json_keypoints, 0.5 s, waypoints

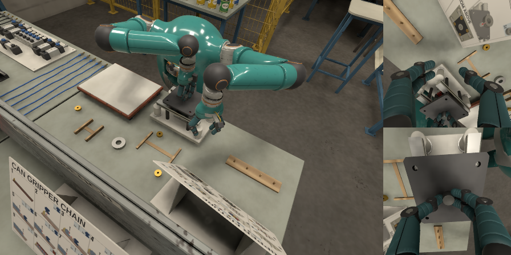R 323 114 171, -1 1 -100, -99 14 1, 13, tips 0 -15 145, 12 15 146, -12 16 146. L 490 263 211, 0 0 -100, 65 -76 0, 46, tips 0 32 145, 12 -31 146, -12 -31 147. Base. Camera 914 345 765, -59 -18 -79, -40 91 8
{"right": {"points": [324.1, 113.3, 290.9, 339.4, 112.0, 170.7, 306.4, 116.9, 171.1], "thumb": [0.0, -15.2, 144.6], "index": [11.5, 14.9, 145.9], "middle": [-11.5, 15.5, 146.2]}, "left": {"points": [489.7, 263.3, 331.0, 511.2, 238.5, 211.0, 468.3, 288.2, 211.0], "thumb": [0.0, 31.7, 145.2], "index": [11.5, -30.9, 146.4], "middle": [-11.5, -31.1, 146.5]}, "base": [0.0, 0.0, 0.000]}

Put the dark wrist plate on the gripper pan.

{"right": {"points": [324.6, 113.4, 280.5, 333.3, 113.1, 160.4, 313.5, 116.0, 160.6], "thumb": [0.0, 6.8, 133.6], "index": [11.5, -2.9, 138.1], "middle": [-11.5, -4.2, 137.5]}, "left": {"points": [489.6, 263.3, 331.1, 511.1, 238.5, 211.1, 468.2, 288.2, 211.1], "thumb": [0.0, 31.8, 145.2], "index": [11.5, -31.0, 146.4], "middle": [-11.5, -31.2, 146.5]}}
